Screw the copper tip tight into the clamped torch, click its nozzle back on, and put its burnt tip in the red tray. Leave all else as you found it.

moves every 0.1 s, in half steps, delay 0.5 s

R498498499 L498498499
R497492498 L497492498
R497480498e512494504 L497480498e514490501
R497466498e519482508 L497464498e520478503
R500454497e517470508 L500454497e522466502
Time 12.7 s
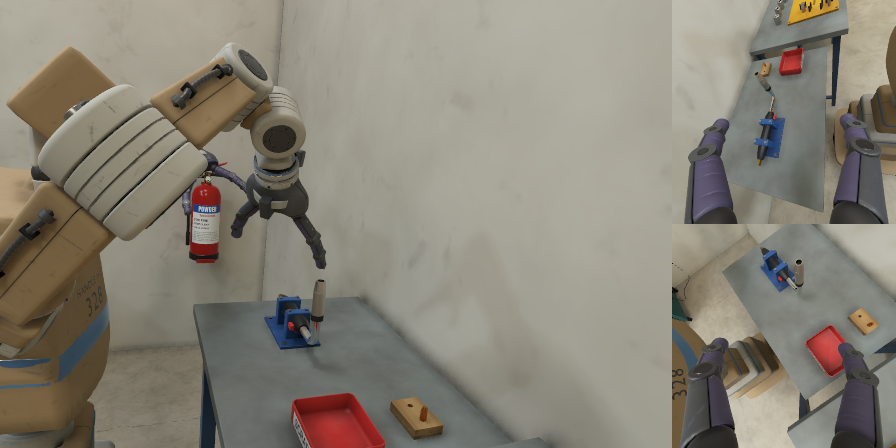C513 R486550430502582557595517472126t500426646i500574647e463511340 L441552520558560444419532450126t500575646i500426647e361545574

R500444497e513462513 L498444496e526460500
R497444498e510462513 L497444498e524458499
R497454498e508466509 L498452499e517462498
R498460499e508468506 L500458497e513466500
R498462499e509468507 L500460497e513466500
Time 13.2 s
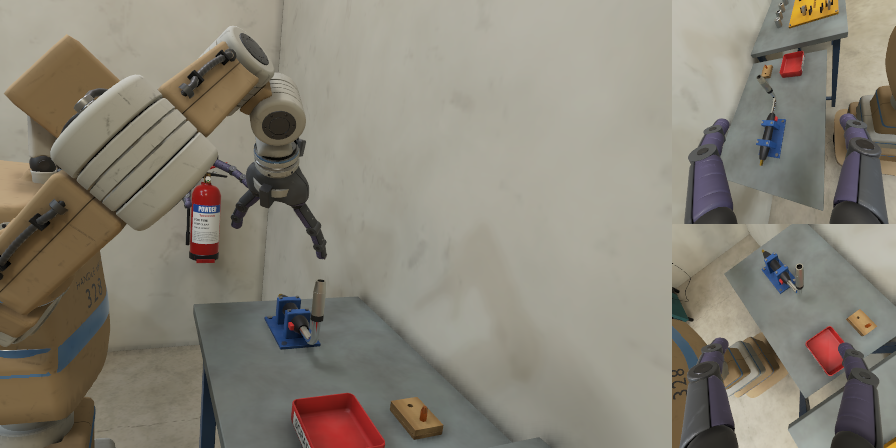C513 R486545430502582557595517472126t500426646i500574647e464509341 L441546520558560444419532450126t500575646i500426647e363542575

R498456499e511466509 L500456497e514464498
R498458499e511468509 L498458499e513464500
R498468499e513476506 L497468498e504470501
R498482499e515490507 L498482496e500480500
Re511500506
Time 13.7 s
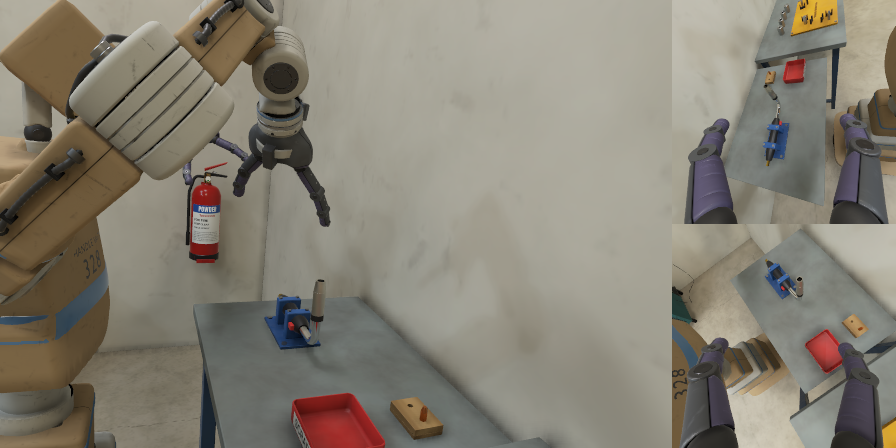C513 R486532430502582557595517473126t500426646i500574647e467499343 L441533520558560444419531450126t500575646i500426647e367532575

L498498499
hold
hold
hold
B503501504
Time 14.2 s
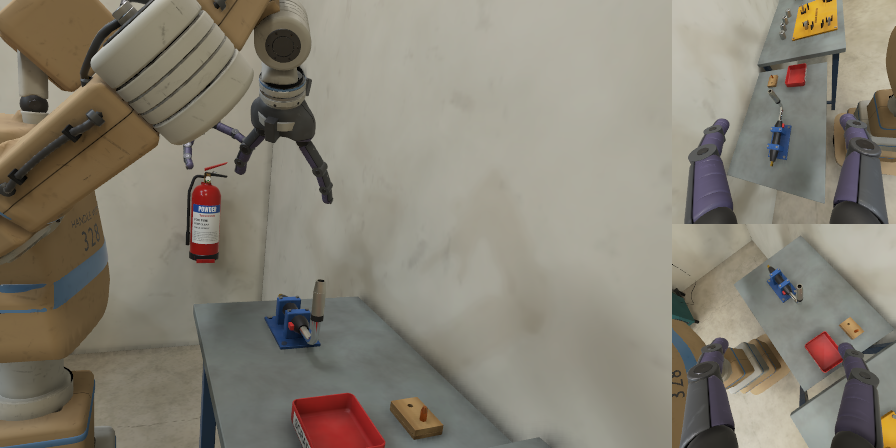C513 R486524430502582557595517472126t500426646i500574647e470492344 L441526520558560444419531450126t500575646i500426647e369523575

B511502515
B521504529
B530506540
B536508547
B536508548
B534508545
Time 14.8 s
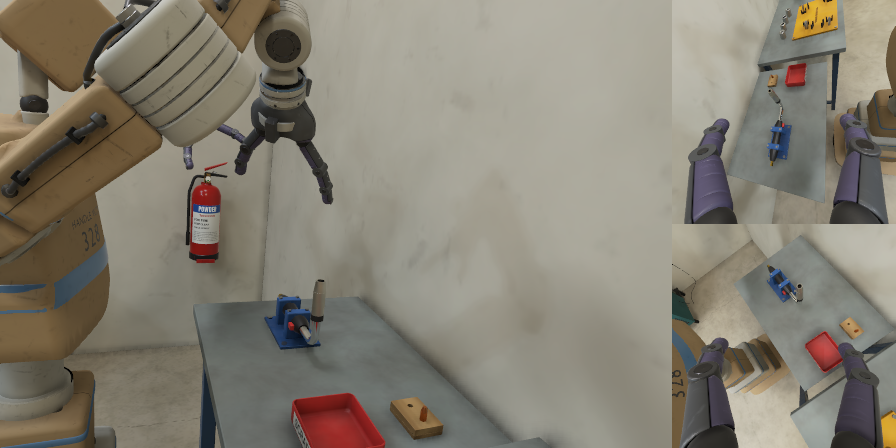C513 R486524430502582557595517473126t500426646i500574647e471493345 L441526521558560445420532450126t500575646i500426647e368523575

B528506537
B519504526
hold
hold
hold
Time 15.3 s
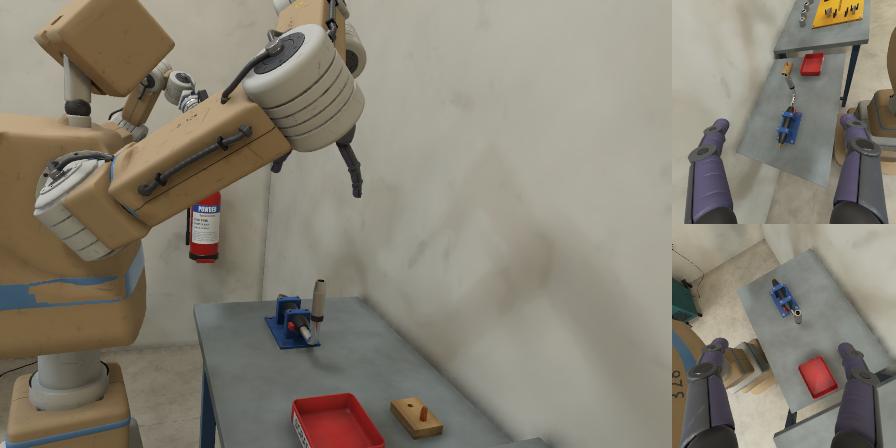C513 R500525455493582556598517487126t500426646i500574647e496493369 L442526538565560454428531438126t500575646i500426647e362523580

hold
hold
hold
hold
hold
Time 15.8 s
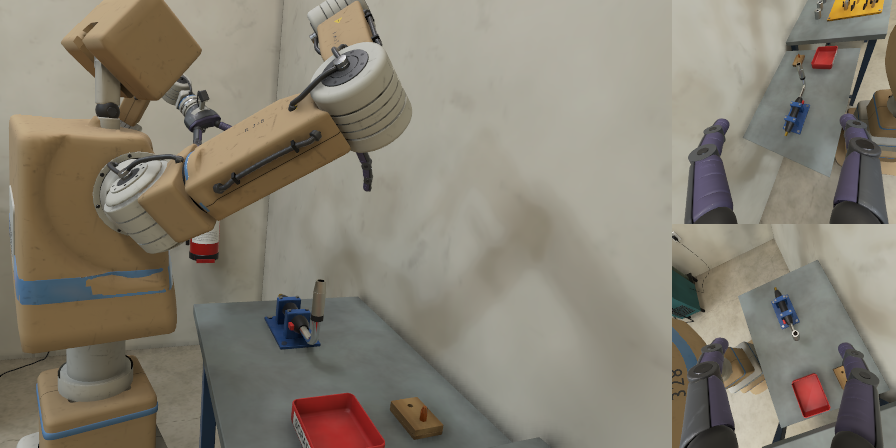C513 R504524469489582556598517495126t500426646i500574647e508492382 L440526547569560459433532433126t500575646i500426647e356523583

hold
hold
R498502496499504502500t500505500i500494500 L506504492t500495500i500506500
R498508493495508503500t500512500i500488500e496494499 L515512484499502502500t500488500i500512500e512500502
R500514487489512507500t500511500i500489500e492490497 L529524470498504506500t500488500i500512500e519496502
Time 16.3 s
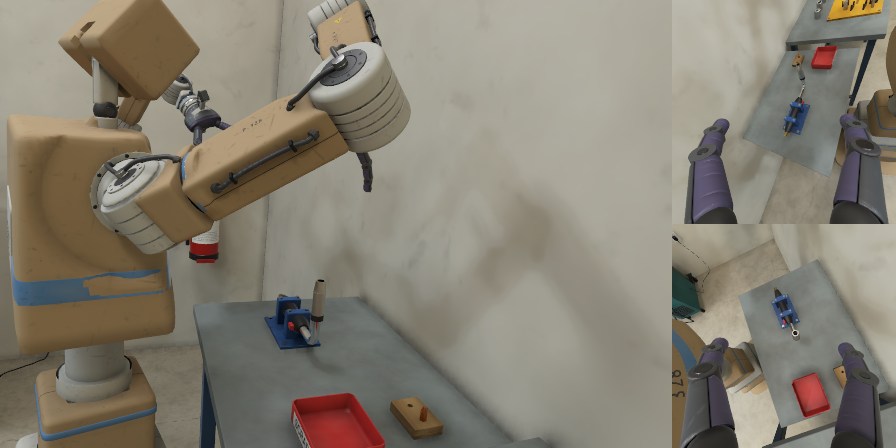C513 R504524469489582556598517495126t500426646i500574647e508493382 L440526547569560459433531433126t500575646i500426647e357523583

R499522482487518510500t500510499i500490499e491488498 L542534460497506508500t500490500i500511500e529494502
R498528480484524510500t500507500i500489500e493488499 L553542453497506508500t500493500i500511500e557508505
R499530479483528512500t500506500i500489500e492488501 L559548448497506508500t500495500i500511500e606538505
R499532479481528511500t500505500i500488500e492488504 L563552446497506508500t500495500i500511500e624552498
R499532479481528511500t500506500i500489500e491486505 L562552444495506509500t500494500i500511500e607542488
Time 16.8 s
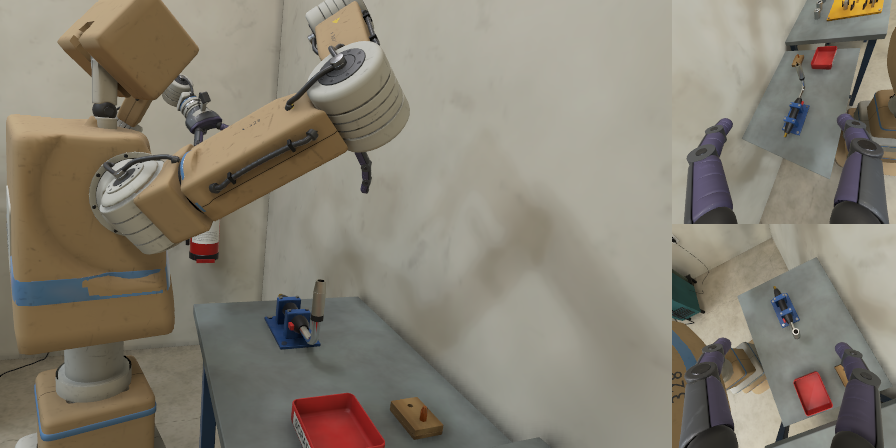C513 R504525468489583555598518491119t500431646i500567647e508492382 L442527545568560458432531433120t500569646i500432647e358523583

R496530479481528511500t500507500i500489500e491486505 L559550445497506510500t500493500i500511500e582522483
R497530478483530509500t500508500i500488500e489486507 L558550443498506509500t500492500i500511500e561504484
R499530479482530506500t500508500i500495500e491488508 L558548446497506508500t500492500i500505500e548490484
R498530480482530506500t500508500i500495500e491486511 L561550446497506508500t500492500i500505500e551486481
R496530482482528506500t500508500e493486512 L560550450497506508500t500492500i500504500e560498476
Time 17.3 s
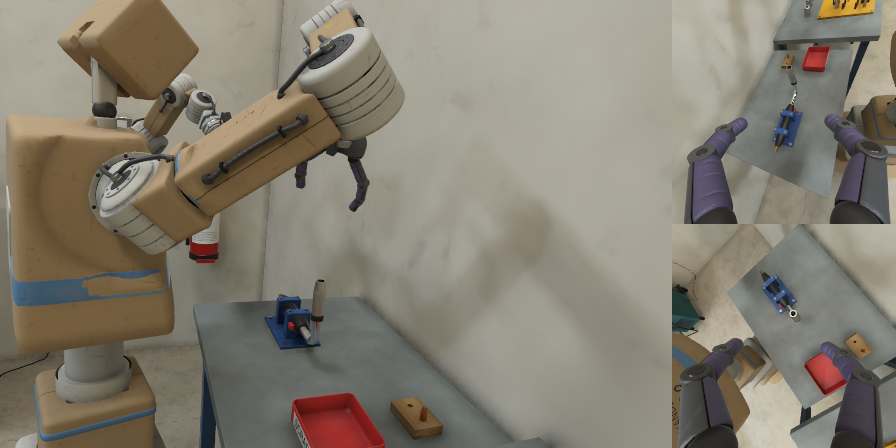C513 R504534463492589544591525467089t500444646i500550647e505489381 L456540533561564452426523437090t500556646i500450647e378529584

R498530480483528505500t500508500e493488512 L560550450497506508500t500492500
R498532480483530505500t500511498i500482496e492488514 L559550448498506509500t500495499i500510498
R498530480485530503500t500503500i500499500e495492516 L559550448498506509500t500481495i500530491
R498530480485530503500e498492519 L558548449497506508500t500498500i500499500
R498532480483530502500t500498501e497492520 L558550449497504508500t500503501
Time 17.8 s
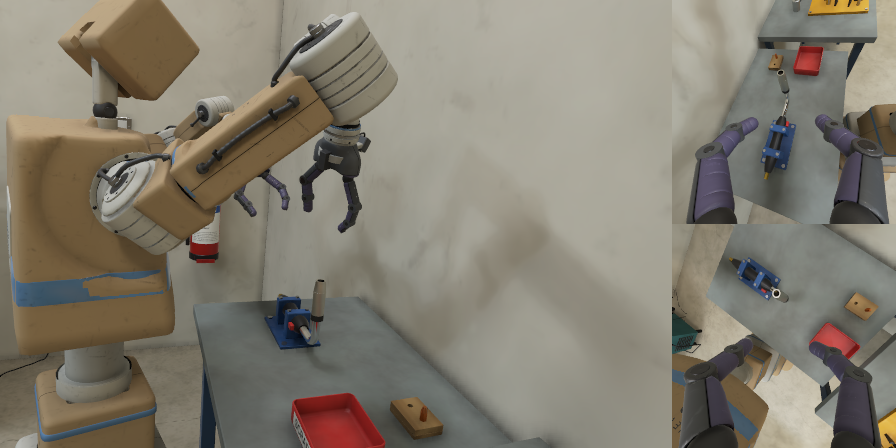C513 R504543458494595530576524439065t500456646i500538647e502485382 L473555518551568447420513441066t500544646i500462647e396530579

R496532482484530500500e499494524 L550552453498504506500
R496530482486532499500 L540552455
R496528482486530499500 L531550461500500500500
R497526485486526499500 L525546466500500500500
R497518490488518498500 L517536475i500499500
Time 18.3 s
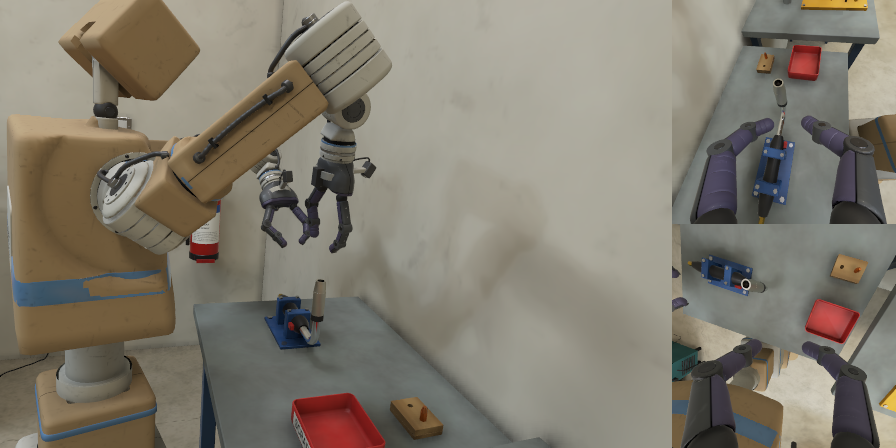C513 R504552452497599516554516417050t500465646i500531646e501482385 L490569503541570441416504446029t500527644i500482643e415534568

R495510493494512498500 L508522486
L502510494
R496498499
hold
hold
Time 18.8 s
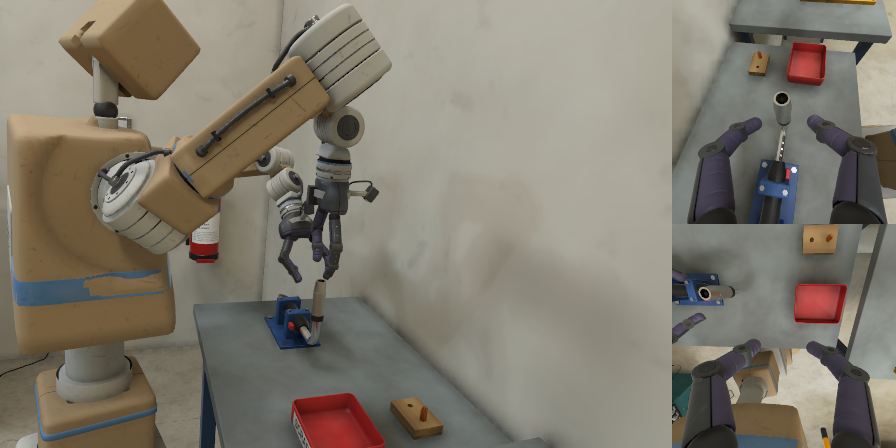C513 R505561447499600503529503404053t500465646i500535647e501482390 L501584491536571439414500449053t500535646i500466647e426539556

hold
hold
L496496499
R494494501 L493494499
hold
R494496501
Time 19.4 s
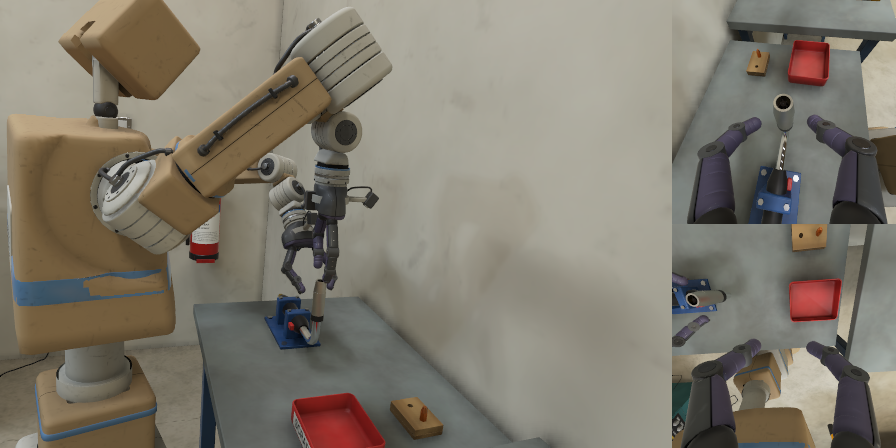C513 R505563446500600500524500403053t500465646i500535647e502482391 L503587489537571440414500448054t500536646i500465646e427541554

L496496502
hold
R497498500500502500500t500504500i500496500 Lt500496500i500503500
R496496499500536500500t500512500i500488500e492492504 L498500496t500495500i500505500
R496496499500580500500t500512500i500488500 L501506493t500495500
R496498499500602500500e501502506 L503512490t500495500i500505500
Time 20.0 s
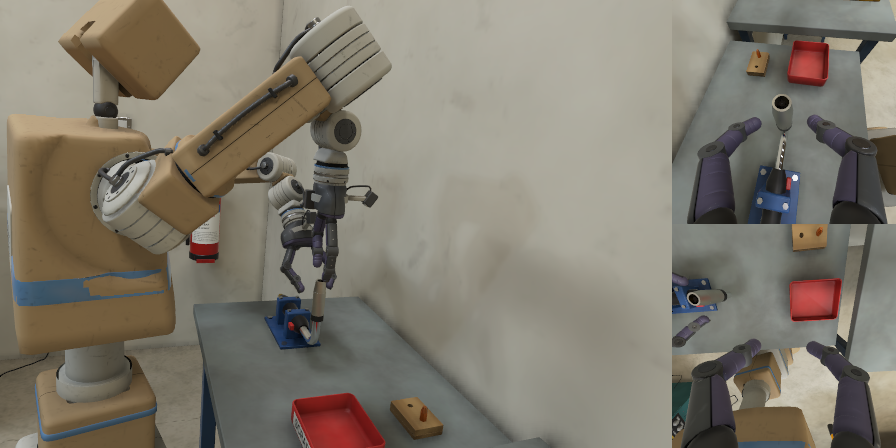C513 R504562446500600500524500403053t500465646i500535647e501482391 L502587489537571440414500448054t500536646i500465646e427541554

R497498500500608500500t500510497i500485496 L507516485t500495500i500505500
R497498500500610500500t500503500i500497500e502502504 L506514487t500495500i500505500
R497498500500608500500t500512496i500483494e495494503 L503510490t500495500i500505500
R497496500500608500500t500499501i500502501 Lt500495500i500505500
R497496500500608500500 L498500499t500495500i500505500
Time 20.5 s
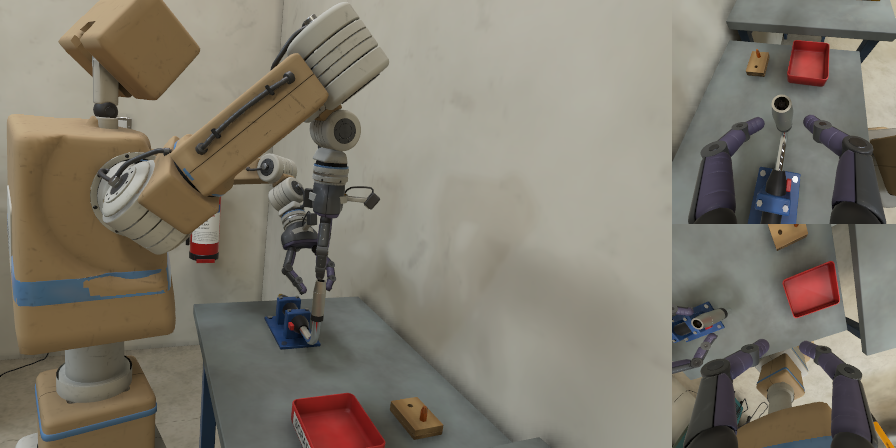C513 R504562446500600500476500403030t500477646i500524647e501482391 L503589488536571439414500449043t500530646i500470647e428542553

R497498500500608500500i500508503e506506505 Lt500495500i500505500
R497498500500610500500e496496505 Lt500495500i500505500
R496496499500610500500e495492503 Lt500499500i500505500
R496498499500608500500 Lt500494498i500508498
R496498502500608500500 Lt500476489i500533483
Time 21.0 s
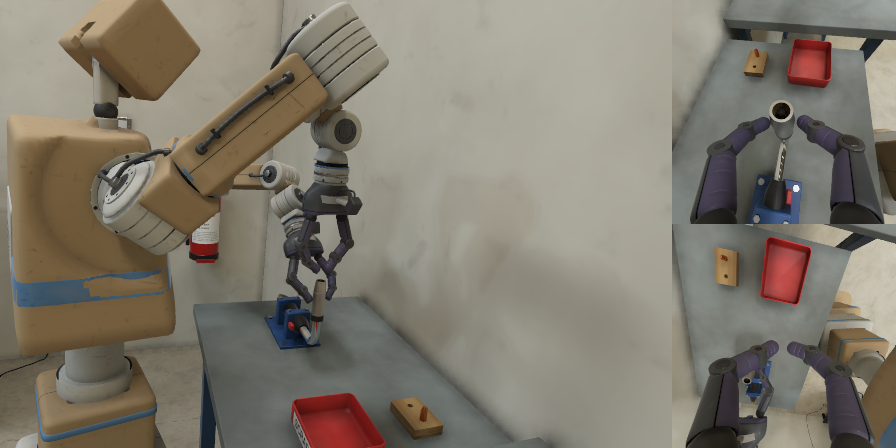C513 R504562446500600500408500460012t500484644i500513644e500481391 L504591486536571439414500449029t500523646i500477647e429543551

R497498500500608500500e505506507 Lt500462476i500550462
R497496500500608500500e493494502 Lt500457469i500555451
R496496499500606500500 Lt500458470i500554453
R496498499500608500500e502502504 Li500555453
R497498500500610500500 Li500555452
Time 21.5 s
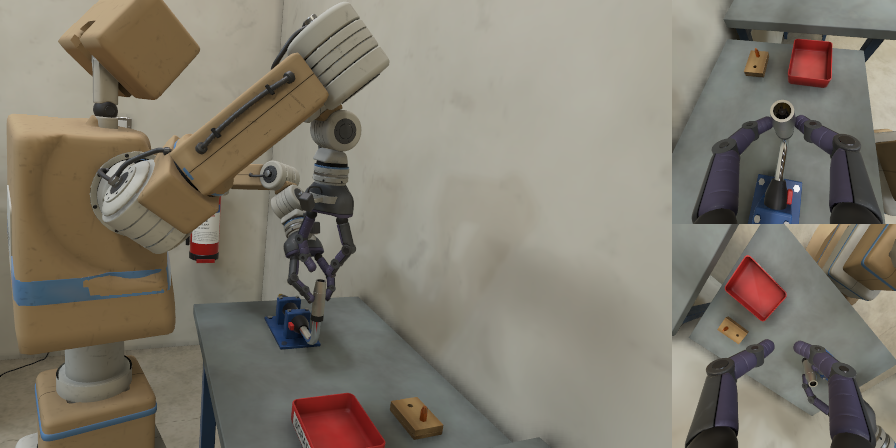C513 R504562446500600500418500557022t500481646i500519646e501481391 L504591486537571440414500448022t500519646i500481647e429543551

R496498502500608500500
R496498502500606500500e498496503
R497496500500572500500
R496496499500528500500
R497498500
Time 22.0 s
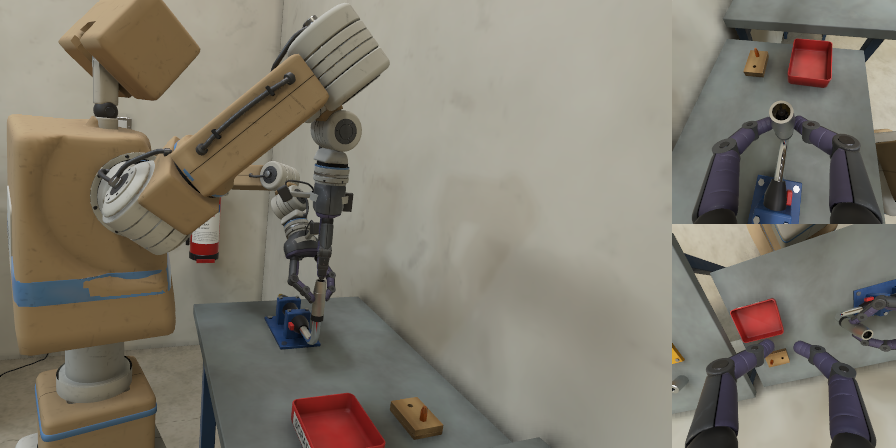C513 R504562446500600500506500600022t500481646i500519646e501482391 L504592486536571440414500448019t500517645i500482646e429543551

hold
L496494502
L496486502
L497476500
L497462500
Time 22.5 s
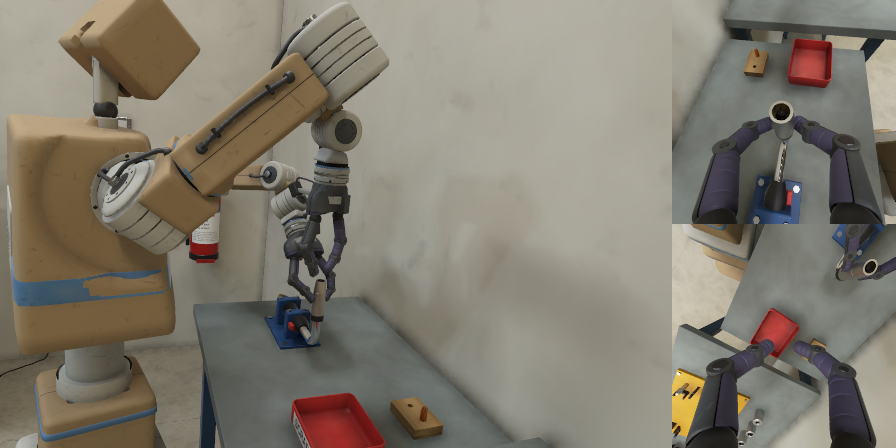C513 R504562446500600500564500577022t500481646i500519646e501481392 L504592486537571440414500448019t500517645i500482646e429543551

L497448500
L496432502
L494418501
L488412511
L479420527
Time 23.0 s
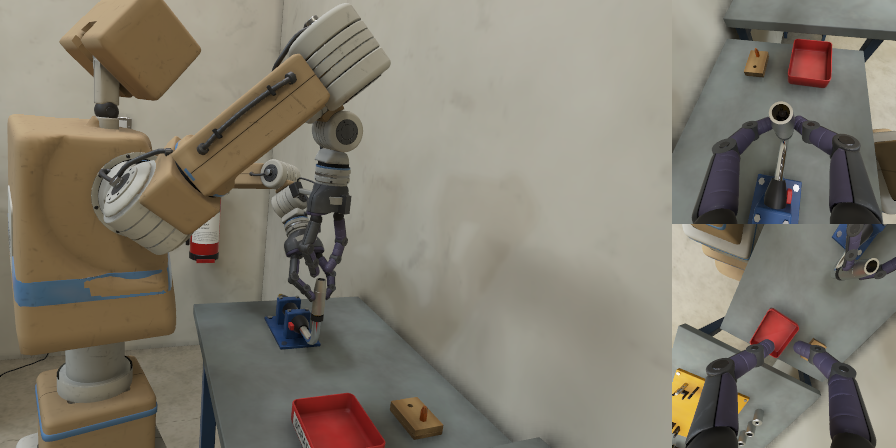C513 R504562446500600500564500577022t500481646i500519646e501481392 L505590486536571440414500448019t500517645i500482646e429542551

L462444554
L448478579
L444498591
L442502589e439502561
R497498508 L444504583e435492556
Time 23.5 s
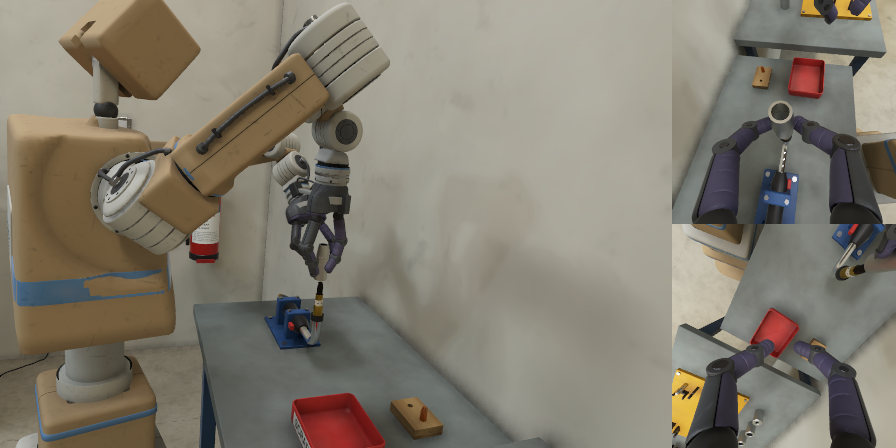C513 R504562446500600500564500577022t500481646i500519646e501481392 L503570488537571440414500448019t500516645i500481646e430532552

R496502518 L449502577e443492547
R499506537 L460500560
R500510558 L475500539
R499514576e495502580 L488500518
R498518583
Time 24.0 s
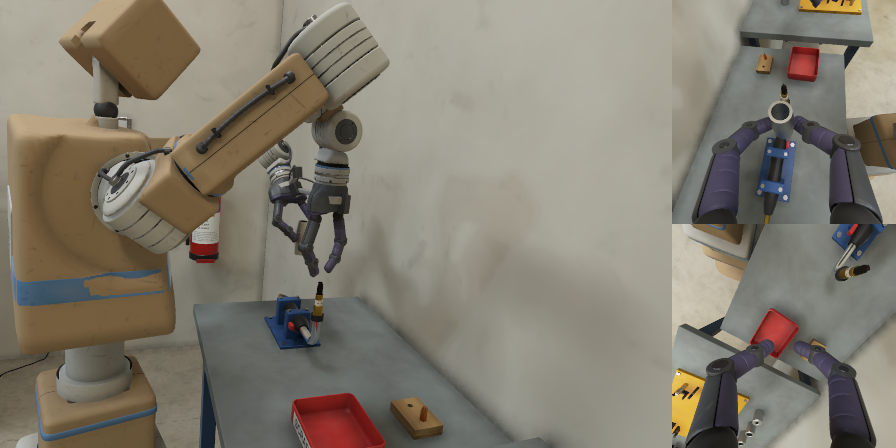C513 R504562446500600500564500577022t500481646i500519646e501481392 L490566509537571440415501448019t500516645i500481646e417530566

R499520586
R500524584
R500526577 L497496498
R498528567
R500524546 Lt500460472
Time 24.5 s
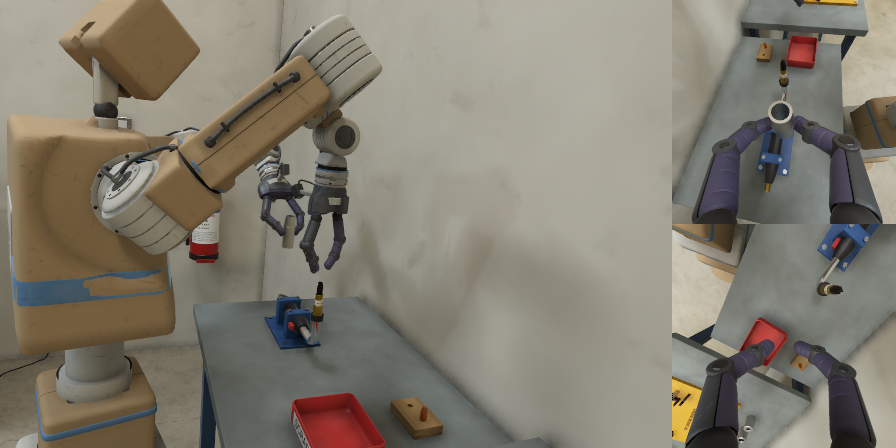C513 R504566464499600499564501577022t500481646i500519646e500482410 L483566521537571439414500448019t500516645i500481646e406529574

R499518527
R500508510
hold
hold
hold
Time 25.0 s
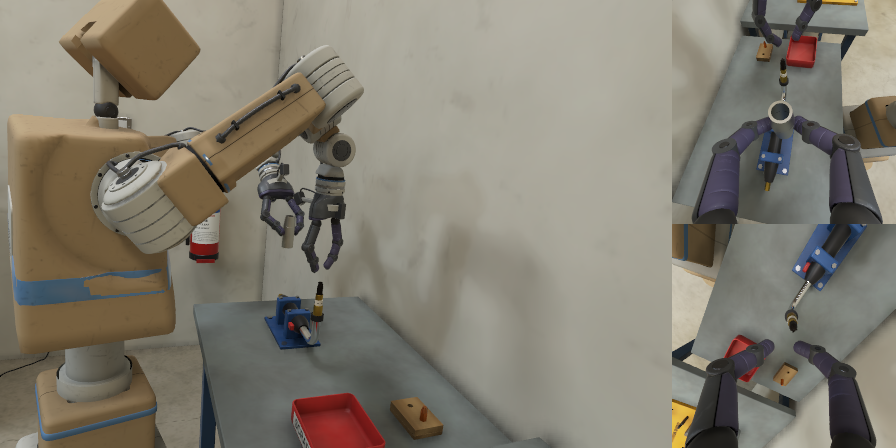C513 R504573483499600499564501577022t500481646i500519646e497488427 L483566522537571439414500448019t500516645i500481646e406529574

hold
hold
hold
R499498494 L499498494
R501498493 L501498493
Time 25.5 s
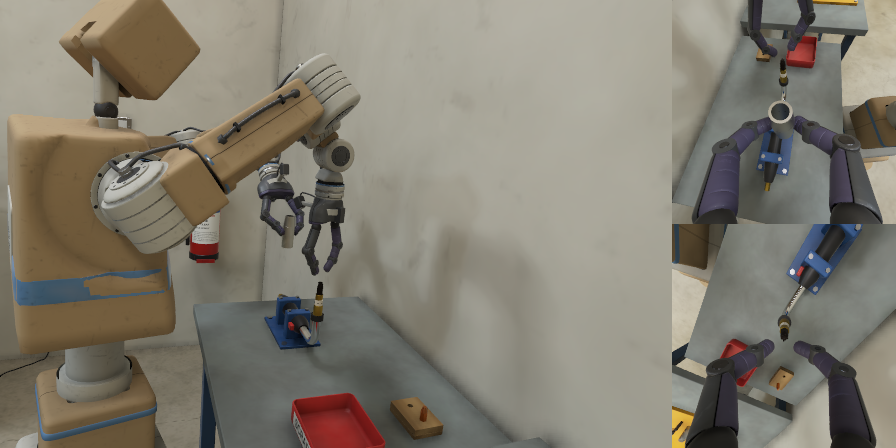C513 R505575485500600500564500577022t500481646i500519646e496490431 L483566521537571439414500448019t500517645i500481646e406529574

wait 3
R498506499
R498516499
R500528497
R498534496
R498532496
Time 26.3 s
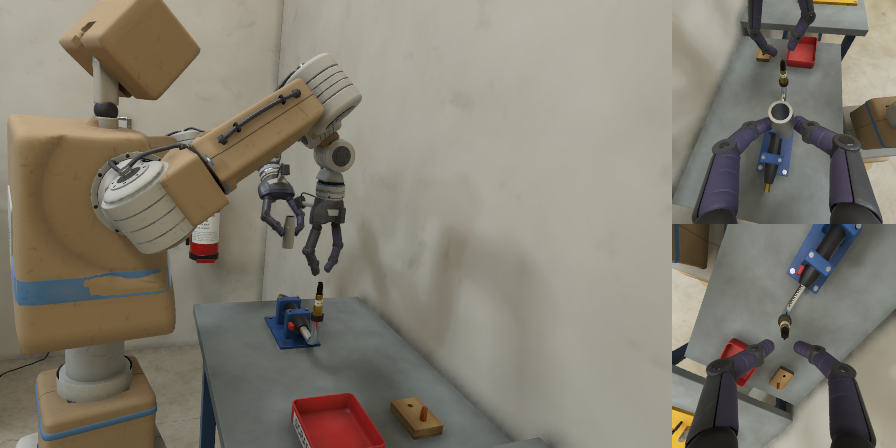C513 R505575485500600500564500577022t500481646i500519646e497490431 L483566521537571439414500448019t500517645i500481646e406530574

R498526496t500504500i500495500
R500520497
R500514497t500504500i500495500
Rt500504500i500495500
R497500498t500504500i500495500
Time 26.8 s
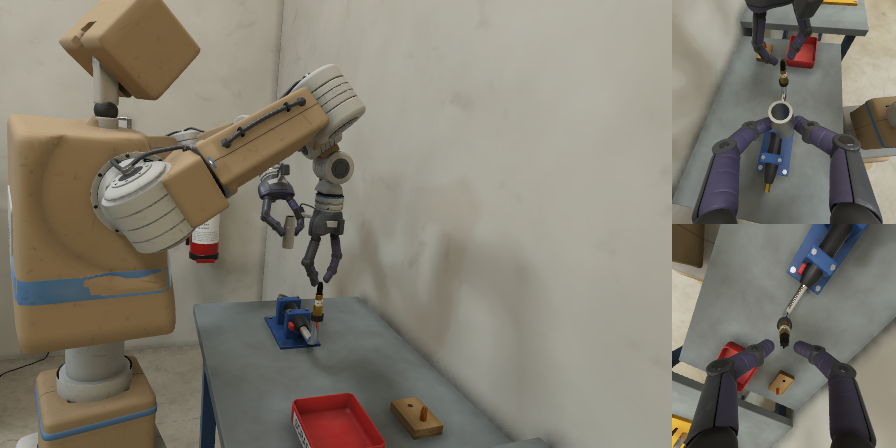C513 R505582485500600500563501577022t500481646i500519646e499494431 L483566521537571439414500448019t500517645i500481646e406530574

R497498498t500504500i500495500
Rt500501500i500498499 Lt500460473i500556451
Rt500516492i500474486
R498498496500496500500t500532479i500455465
R498498496500490500500t500540468i500446446
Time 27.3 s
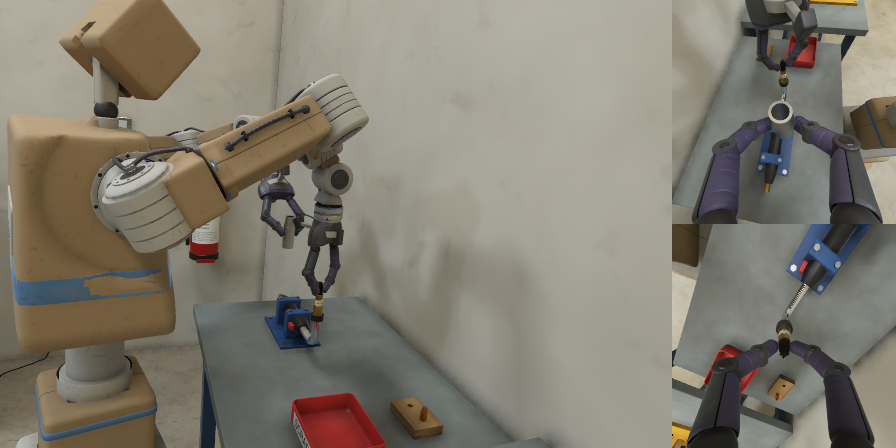C513 R505586485500600500564500577010t500487646i500513647e500497432 L483566521537571439414500448019t500517645i500481646e406530574

R498496496500476500500t500539469i500447448
R500496497500456500500t500538470
R498496499500426500500
R498494499501402498500
R498494499500392500500
R497496498500390500500
R497494498500390500500
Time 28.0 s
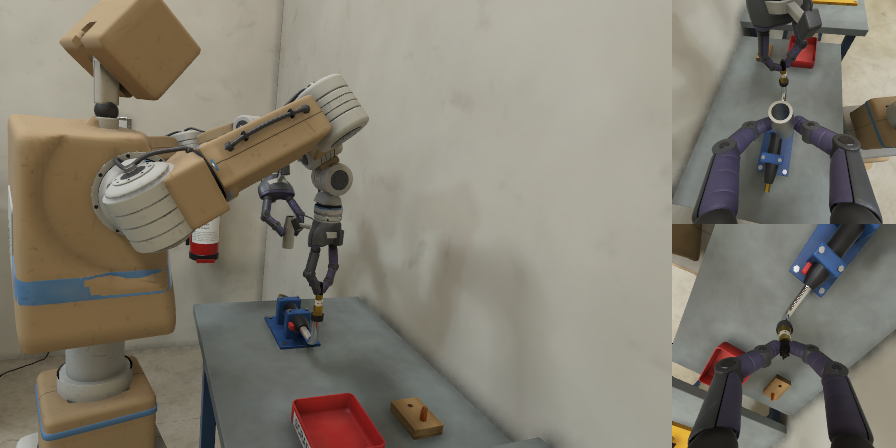C513 R505587485500600500556500583004t500490644i500511646e500497432 L483566521537571439414500448019t500517645i500481646e406530574

R497494498500388500500e493498505
R497496498500386500500e499504504
R497496498500388500500e499504504
R497494498500388500500e498502506
R497494495500390500500e498502506
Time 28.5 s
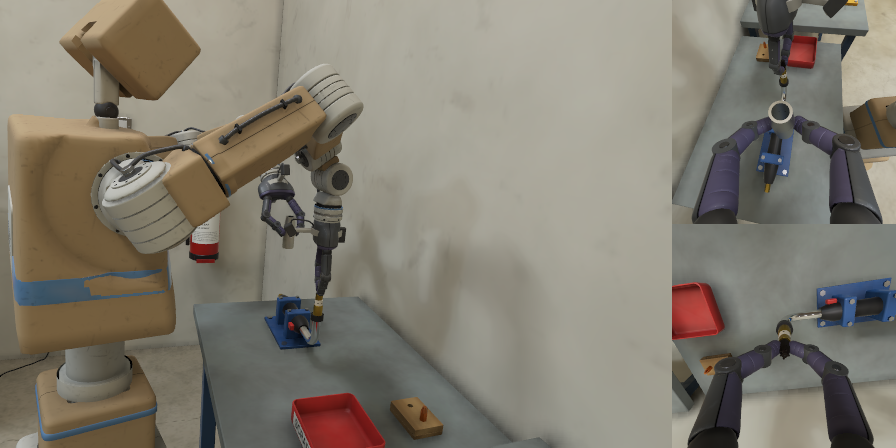C513 R505587485500600500472500596004t500490644i500511646e497493433 L483566521537571439414500448019t500517645i500481646e406530574

R497496495500390500500e499502504
R497496495498388499500e498504506
R497494495498388499500e498504506
R497494495500388500500e499502504
R498496496500388500500e503506502
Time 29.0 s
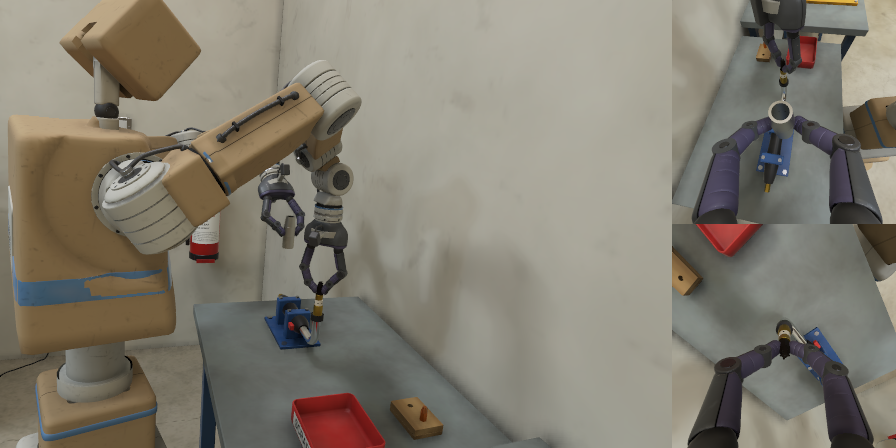C513 R505586485500600500403500524004t500490644i500511646e497492433 L483566521537571439414500448019t500517645i500481646e406530574

R499496494501388498500
R499494494500388500500e499500502
R499494494500388500500e503506502
R499496494500388500500
R499496494500390500500e498500503
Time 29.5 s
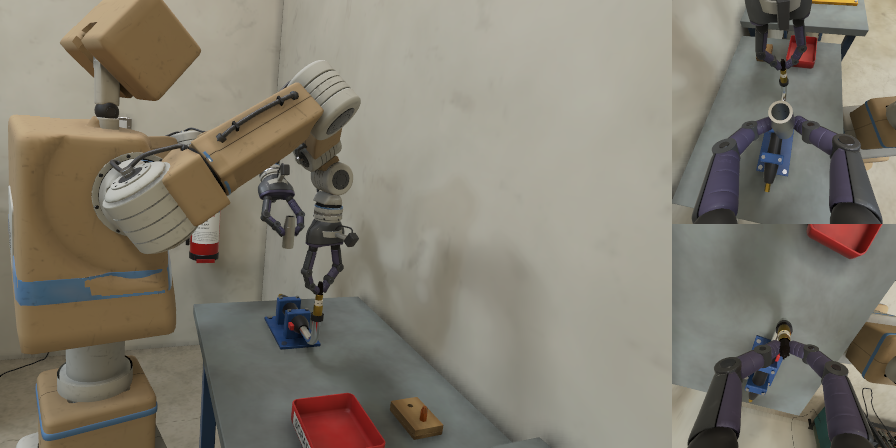C513 R505586485500600500430500428004t500490644i500511646e496492433 L483566521537571439414500448019t500517645i500481646e406530574

R499494494500390500500e504506501
R499494494502390501500e506506499
R501496496502388501500
R501494496500398500500
R501494496500434500500
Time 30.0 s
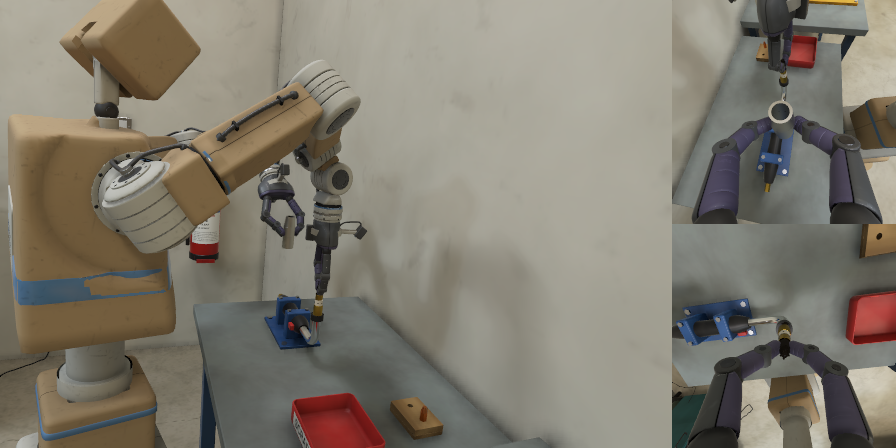C513 R505586485500600500528500404004t500490644i500511646e496492433 L483567521537571439414500448019t500517645i500481646e406530574

hold
R500496497500496500500
hold
hold
R500494497503498500500t500530480i500455464
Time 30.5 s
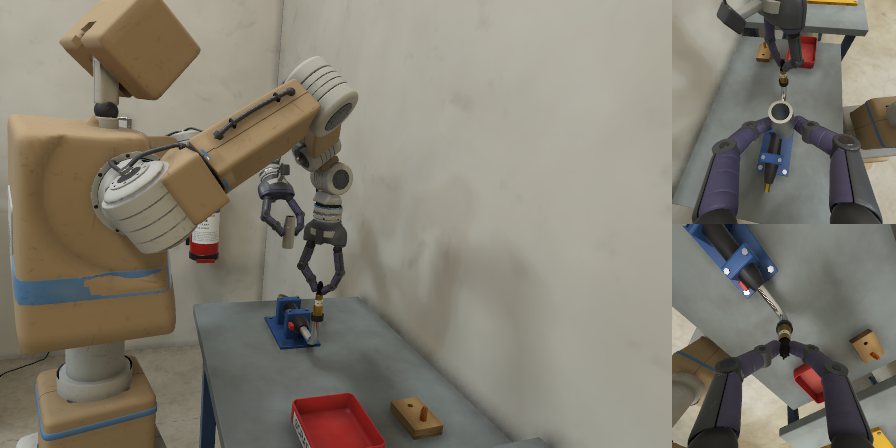C513 R505586485500600499598500479004t500490644i500511646e494490433 L483566521537571439414500448019t500517645i500481646e406530574

R500494497503494500500t500511495i500481492
R500496497500498500500t500499500i500501500
R500496497500508500500t500497500i500503500
R498496496500522500500t500497500i500504500
R498498496500536500500
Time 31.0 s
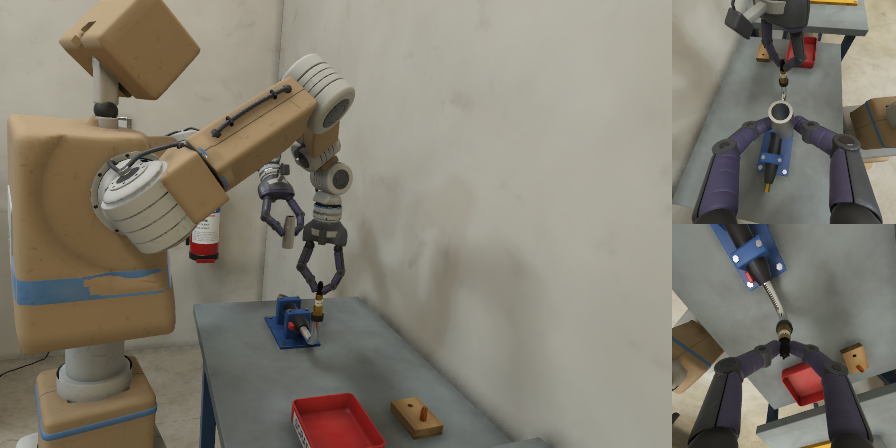C513 R505586485500600499599500484004t500490644i500511646e494490434 L483566521537571439414500449019t500517645i500481646e406530574

R500498497500566500500 Li500556450
R500498497500594500500t500499500i500502500
R498498496500604500500t500498500i500502500
R498498496500610500500i500502500
R500498497500608500500
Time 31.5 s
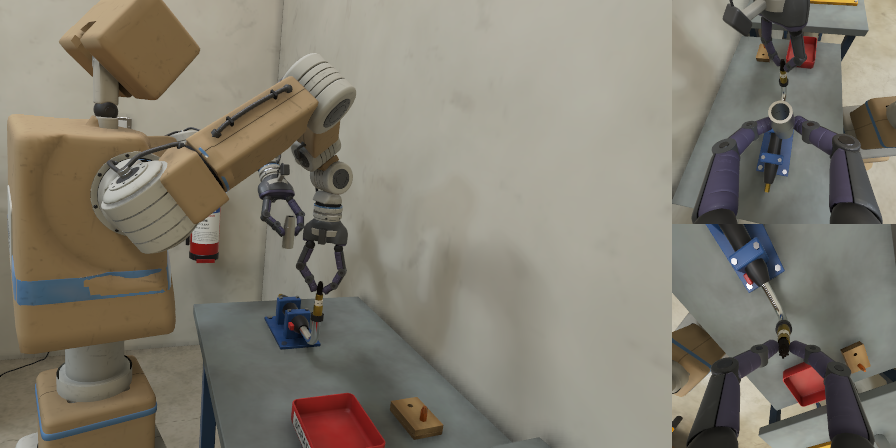C513 R505586485500600500598500479012t500486645i500514646e495490433 L483566521537571439414500448019t500517645i500481646e406530574

R498498496500608500500t500499501
R497498498500610500500t500499501i500501500
R497498498500608500500t500499501
R500498497500608500500e506516505
R500498497500608500500
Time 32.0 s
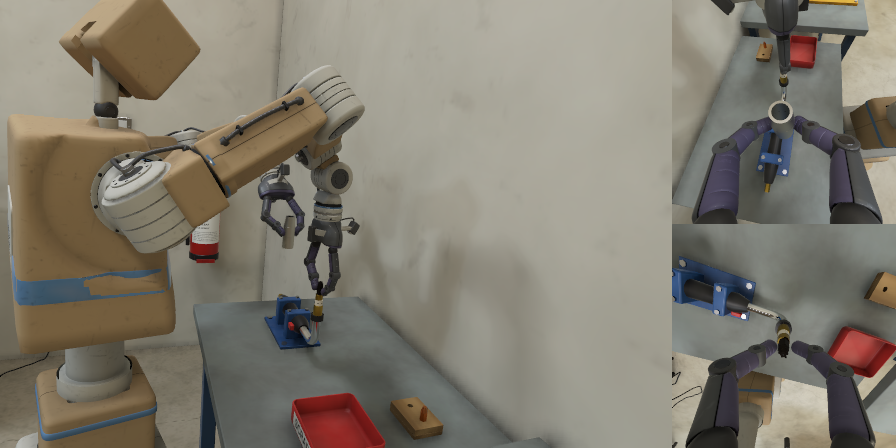C513 R505586485500600500550500413017t500483645i500517646e499495432 L483566521537571439414500448019t500517645i500481646e406530574

R497498498500610500500e498502506
R497498498500610500500
R498496496500608500500e496500505
R498498496500610500500e493496505
R498498496500608500500
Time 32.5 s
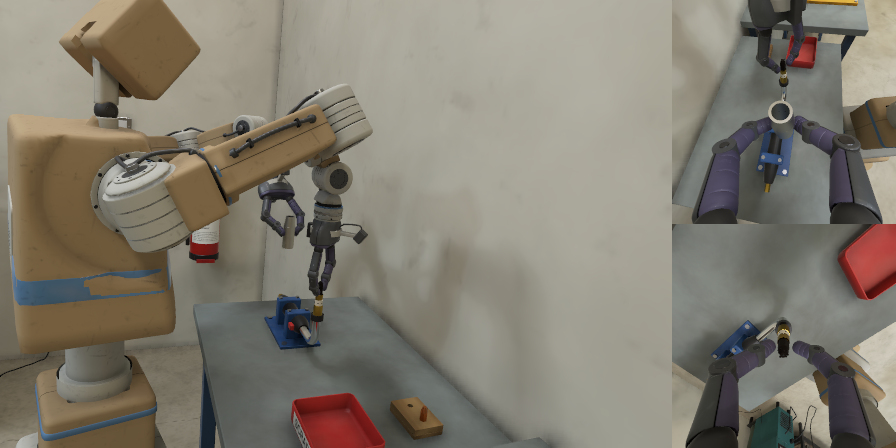C513 R505586485500600500452500412019t500482646i500518646e502500432 L483566521537571439414500448019t500517645i500481646e406530574

R500498497500608500500e501506506
R500498497500610500500e498502506
R497496498500608500500e496498505
R497498498500610500500e499502502
R498498496500608500500e499504504
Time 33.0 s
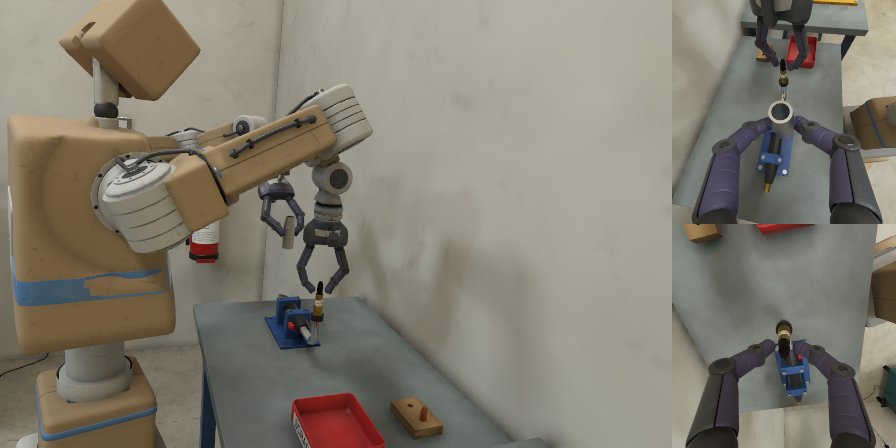C513 R505586485500600500400500496020t500482646i500518646e502500432 L483567521537571439414500448019t500517645i500481646e406530574

R500498497500610500500e498502503
R500498497500608500500t500505500i500496500e499504504
R497498498500608500500e499502502
R498498496502604501500t500505500i500496500
R500498497500582500500t500505500i500495500e503508502
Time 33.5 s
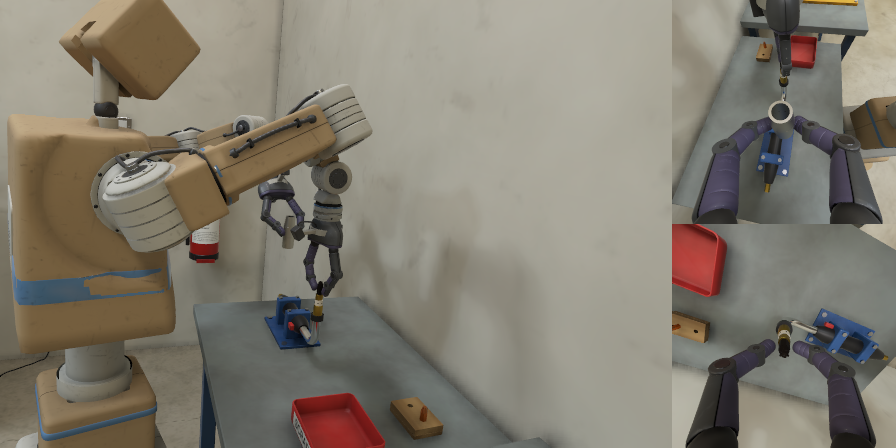C513 R505586485500600500444500583020t500482646i500518646e502500432 L483566521537571439414500448019t500517645i500481646e406530574

R500498497500550500500t500505500
R498496499501528498500t500504498i500495498
R497498498500512500500t500512494i500485493
R498498499500502500500t500519490i500474486
R500496497500488500500t500521489i500471484
